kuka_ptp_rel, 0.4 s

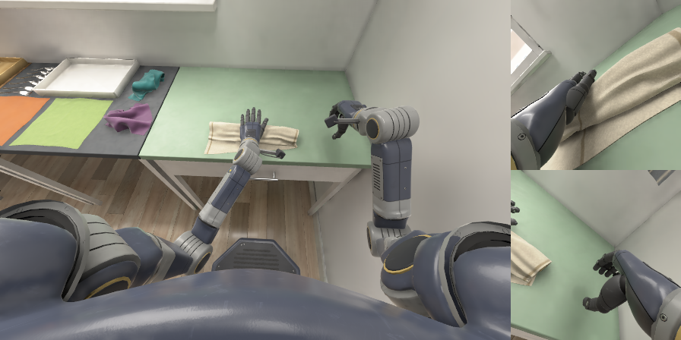R joints 49 35 -48 115 20 -84 15, 526 -243 908, 26 0 -97, 97 0 26, 60, tips 15 9 124, 21 84 125, 4 84 125, -12 84 122, -27 87 109. L joints -33 13 3 91 -40 -47 42, 573 25 786, 51 0 -86, -86 -1 -51, 30, tips 56 -104 75, 26 -144 96, 4 -154 102, -18 -145 98, -40 -121 88. Torso joints 491. Base. Head 3 60. Camera 98 2 1335, 49 3 -87, 5 -100 0

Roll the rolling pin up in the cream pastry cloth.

R: GRIP(59.8)
L: PTP_REL {A1 1.26, A2 3.16, A3 0.47, A4 -3.52, A5 1.14, A6 1.35, A7 -1.50}
L: GRIP(30.7)
L: SET_thumb({thumb_x 2.6, thumb_y 0.6, thumb_z -0.3})
